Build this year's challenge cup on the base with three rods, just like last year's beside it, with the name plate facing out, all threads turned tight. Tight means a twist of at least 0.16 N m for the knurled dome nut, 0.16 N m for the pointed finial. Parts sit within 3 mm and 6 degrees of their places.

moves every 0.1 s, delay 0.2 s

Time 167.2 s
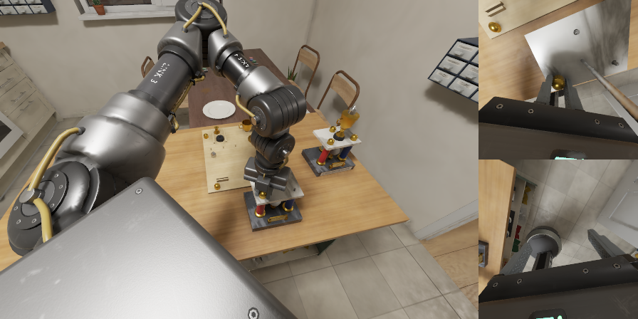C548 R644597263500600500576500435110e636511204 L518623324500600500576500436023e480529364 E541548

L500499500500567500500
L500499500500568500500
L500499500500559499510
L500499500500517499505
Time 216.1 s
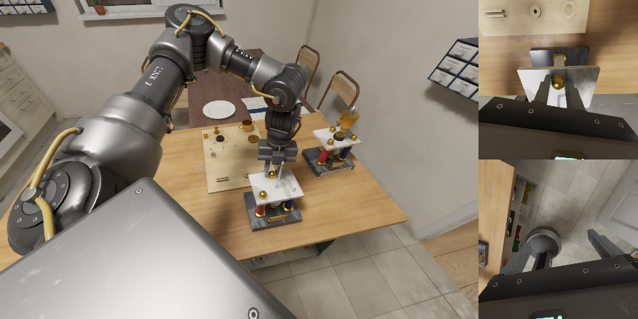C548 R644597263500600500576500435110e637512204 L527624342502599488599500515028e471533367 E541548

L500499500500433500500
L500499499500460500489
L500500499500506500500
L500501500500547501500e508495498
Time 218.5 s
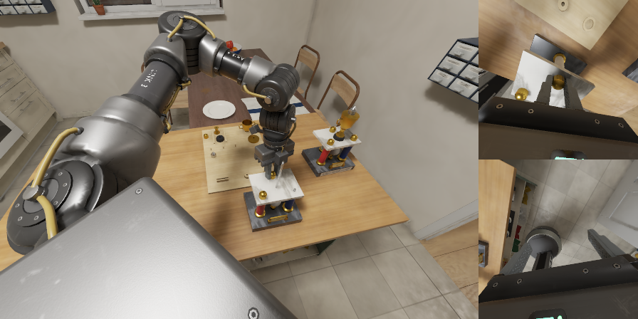C548 R644598263500600500576500435110e637512204 L527624343502599488599500513023e470533368 E541548

L500500500500567500500e524488491
L500500500500541500510
L500500500500493500504
L500500500500453500500
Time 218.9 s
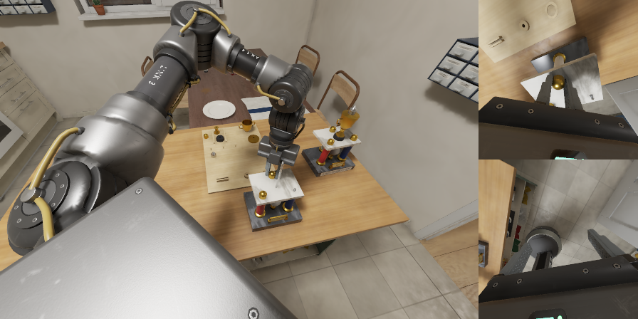C548 R644598263500600500576500435110e636512204 L527624343493599489585500447023e478530365 E541548

L500500500500435500500e480511507
L499500500500432500500
L500500500500432500500
L500500499500432500500e485507504
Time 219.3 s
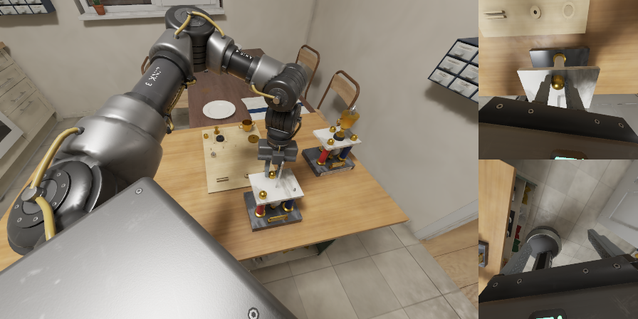C548 R644597263500600500576500435110e637512204 L527624343502599488599500516027e471533367 E541548

L500500500500432500500
L500500500500460500485
L500500500500508500500
L500500500500547500500
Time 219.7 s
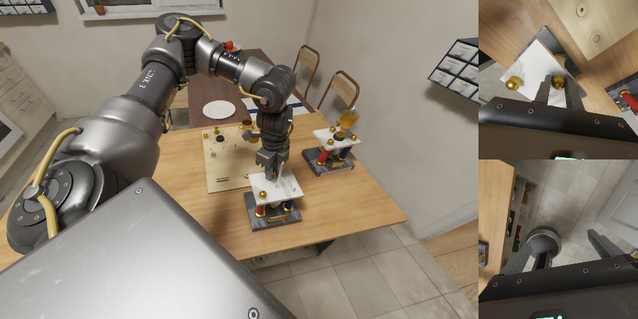C548 R644598263500600500576500435110e637512204 L527624343510599493558500582027e466536369 E541548

L500500500500564500500e512492496
L500500500500567500500
L500500500500567500500
L500500500500568500500
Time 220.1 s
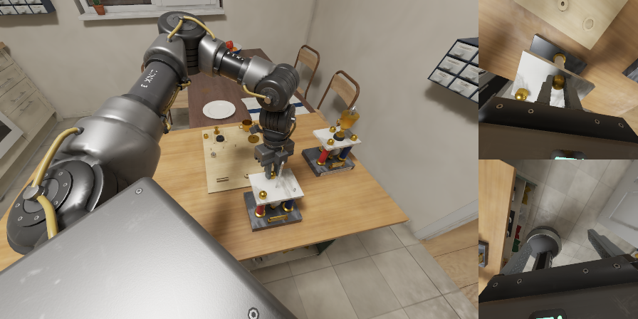C548 R644597263500600500576500435110e637512204 L527624343502599488599500514022e470533368 E541548

L500500500500568500500e524486491
L500500500500540500510
L500500500501493500505
L500500500501453500500
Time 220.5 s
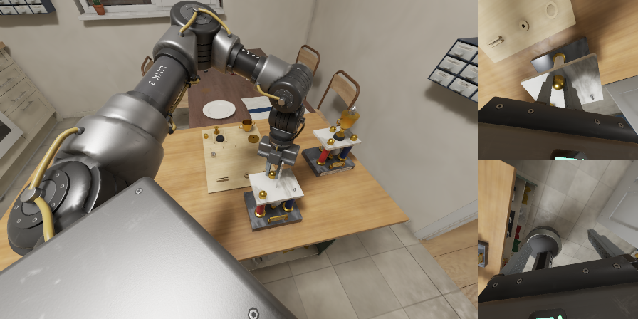C548 R644597263500600500576500435110e637512204 L527624343493599489585500447022e478530365 E541548

L499500500500435500500
L499500500500433500500e479510507
L500500500500433500500
L501499499500433500500
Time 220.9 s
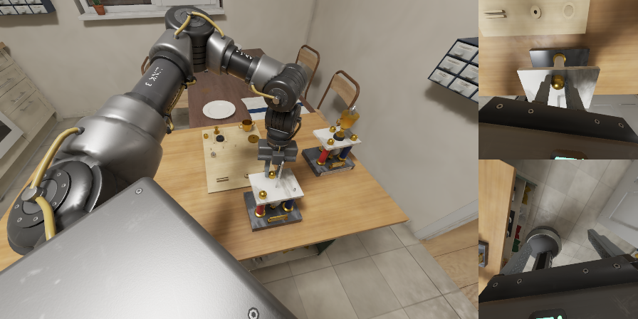C548 R644597263500600500576500435110e637512204 L527624342503599488596500527027e471534367 E541548

L500499499500432500500e488505503
L500500500499445500500
L500500500499470500500
L500500500
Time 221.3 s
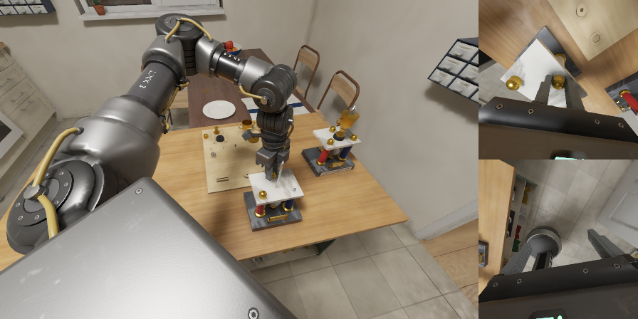C548 R644597263500600500576500435110e637511204 L527624343510599494553500585027e466536369 E541548

hold
L500500500
L500500500500504500486
L500500500500525500500
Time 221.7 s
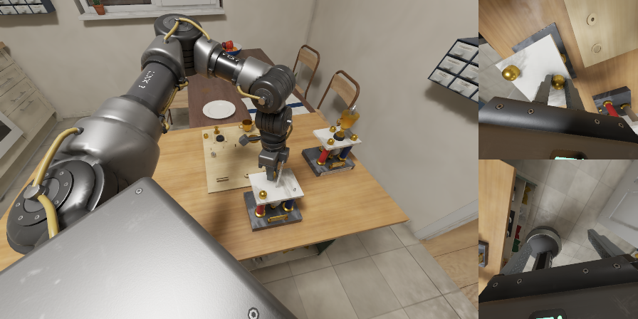C548 R644597263500600500576500435110e636511204 L527624343511599494546501589027e466536369 E541548

L500500500500548500500e505496499
L500500500500563500500
L500500500500568500500
L500500500500568500500e517490495
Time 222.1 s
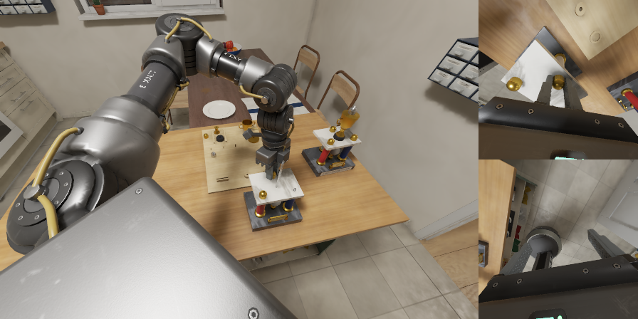C548 R644597263500600500576500435110e637512204 L527624343505599489589501546022e468535368 E541548

L500500500500568499500
L500500500500567499500
L500500500500559499510e520488492
L500500500501518499505
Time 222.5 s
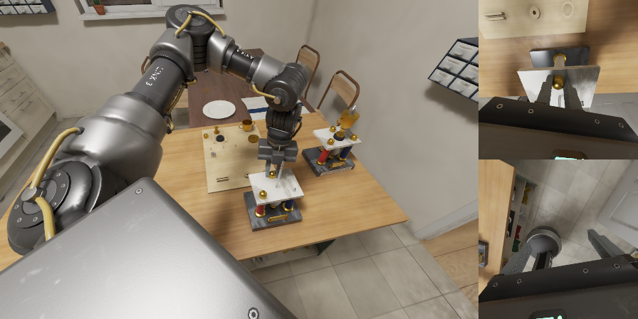C548 R644597263500600500576500435110e637511204 L527624343494599488591500459022e475531366 E541548

L500500500501471500500
L499500500500440500500
L499500501500433500500
L499500500500432499500e479509506
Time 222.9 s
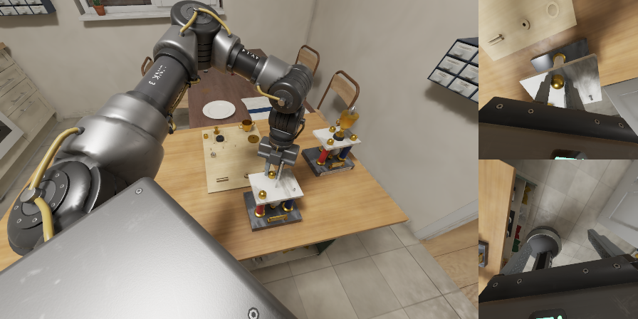C548 R644598263500600500576500435110e636512204 L527624343497599488598501482027e474532367 E541548

L500500499500432500500
L501499499500432500500
L501499500500440500485
L500500500500483500500e498499500
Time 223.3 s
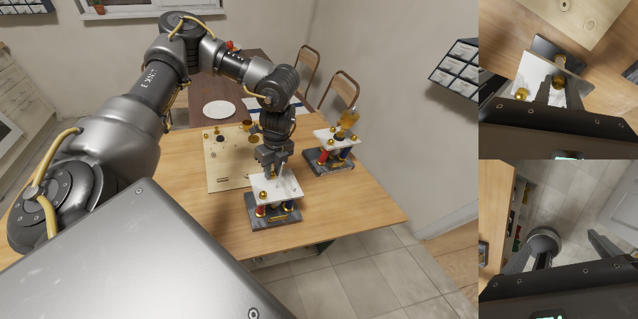C548 R644598263500600500576500435110e637512204 L527624343509599492567500574027e468536369 E541548

L500500500500529500500
L499500500500559500500
L499500500500565500500
L499500500500552500500e513493496
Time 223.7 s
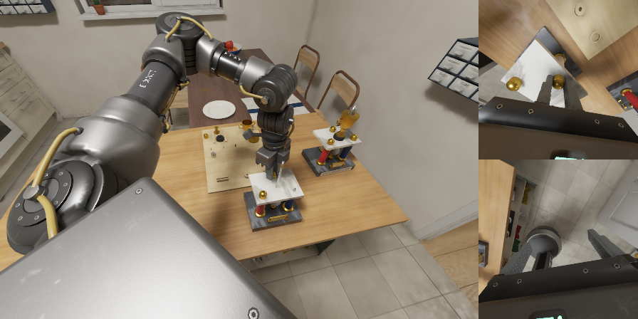C548 R644597263500600500576500435110e637512204 L527624343506599489589500546022e468535368 E541548

L500500500500498500500
hold
hold
hold
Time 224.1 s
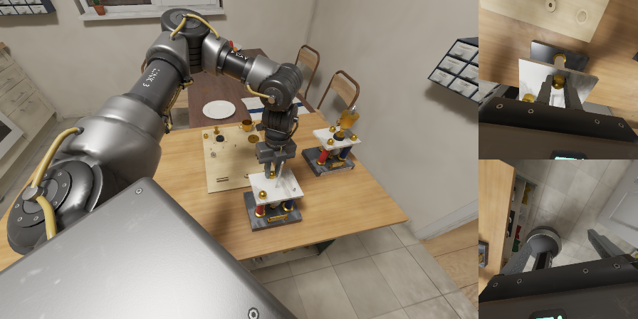C548 R644597263500600500576500435110e637512204 L527624343505599489593500537022e469535368 E541548

hold
L499500500500511500500
L499500500500523500500
L499500500500531500500
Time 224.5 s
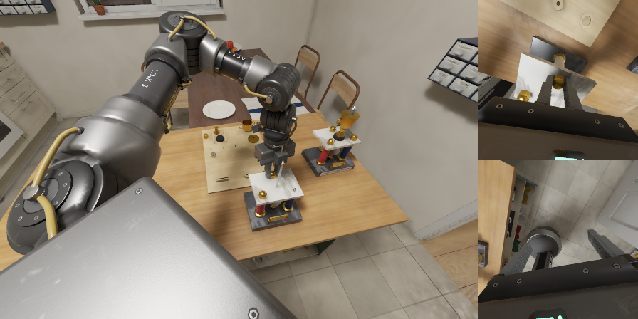C548 R644597263500600500576500435110e637512204 L527624343504599488595500531022e469535368 E541548

L500500500500532500500
L499500500500532500500
L499500500500533500500
L499500500500532500500e510492496
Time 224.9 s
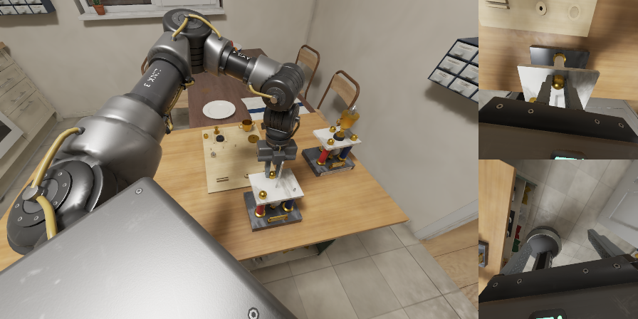C548 R644597263500600500576500435110e637512204 L527624343499599488599500490023e472534367 E541548

L499500500500530500500
L500500500500520500500
L499500500501509500500
hold
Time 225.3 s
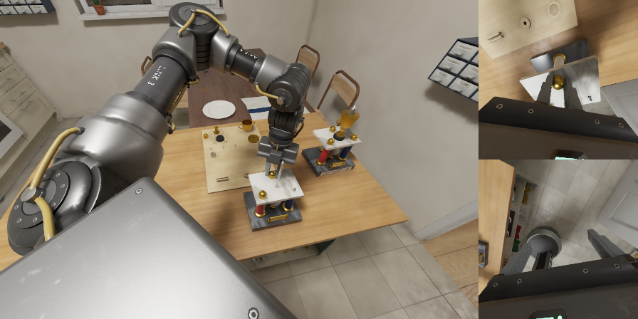C548 R644597263500600500576500435110e636511204 L527624343495599488591500459022e476531366 E541548

hold
L500500500500501500510
hold
hold
hold
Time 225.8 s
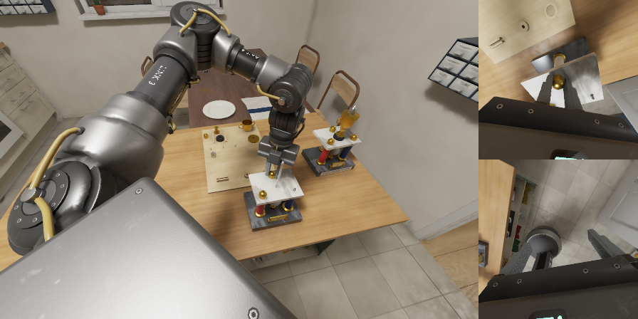C548 R644597263500600500576500435110e637511204 L527624343495599489590500457032e476531366 E541548

L500498500
L499492500
L498485501
L493481509500501500500
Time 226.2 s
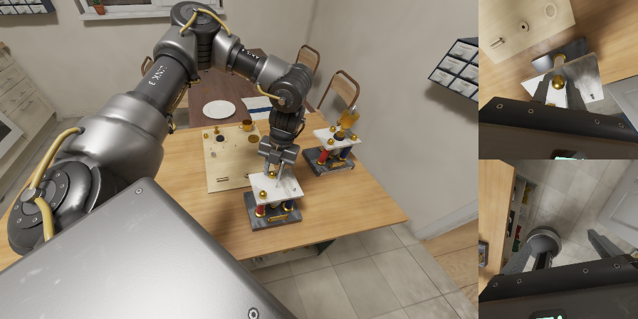C548 R644597263500600500576500435110e636511204 L527622343495599489590500457032e476530366 E541548

L485483518500502500508
L475494532501504499500
L465507543501506499500
L459517551502507499500e459509507
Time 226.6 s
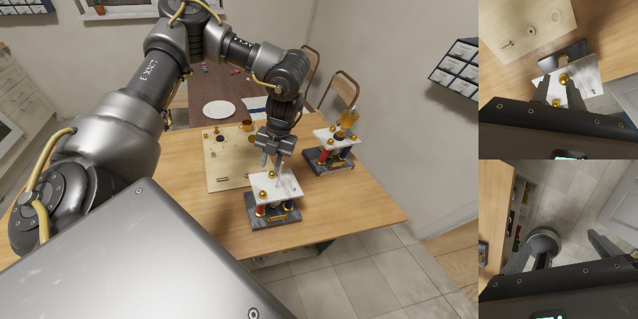C548 R644597263500600500576500435110e636511204 L520617351495599490589500453040e469527366 E541548

L457521553502507499500e461509505
L458521553502506499500
L458521553502506499500
L457521553503507499500
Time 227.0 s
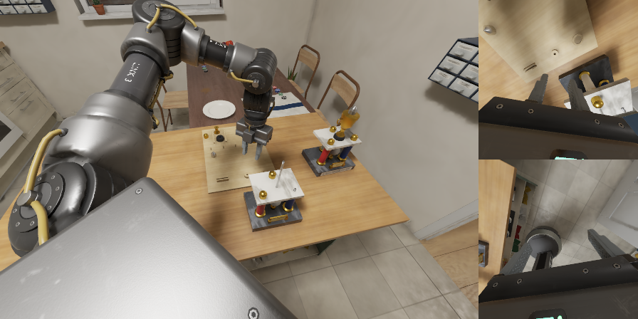C548 R644597263500600500576500435110e637512204 L504625371496600492584499446040e454531368 E541548

L457521553503507499500
L458522554503507499500
L458522554502507499500e481520501
L458521554502507499500e484522501
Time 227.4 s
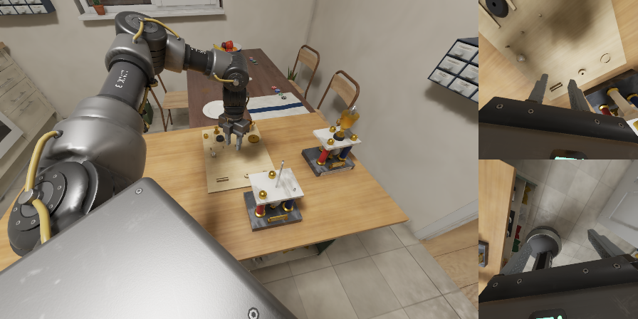C548 R644597263500600500576500435110e637512204 L490632389497600495579500439040e442537369 E541548

L458521553502507498500e487524501
L458521553503507498500e495523501
L458521553503507499500e504524503
L460520552503506499500e515527504
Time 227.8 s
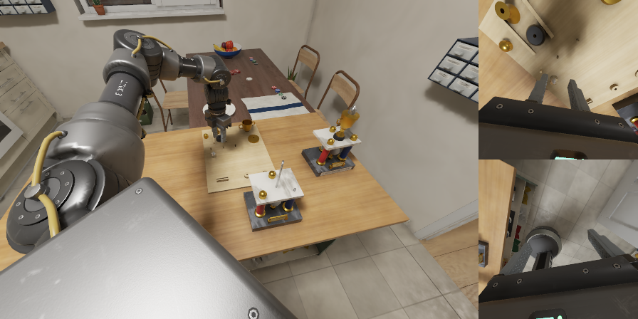C548 R644597263500600500576500435110e637511204 L473640410499600497573499432040e438545369 E541548

L463519548502506499500e527531505
L471517537502505499500
L482511525
L493503513
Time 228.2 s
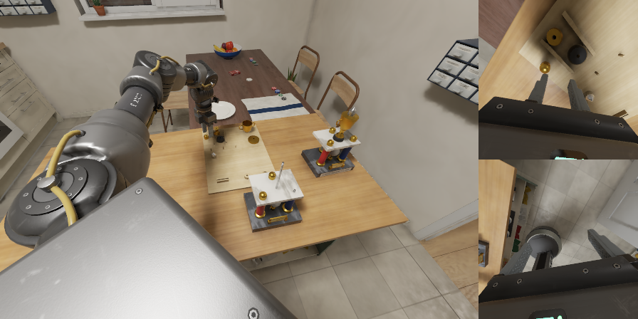C548 R644598263500600500576500435110e637512204 L459648427500600499567499426040e446557371 E541548

L498501505501501500500
hold
hold
hold
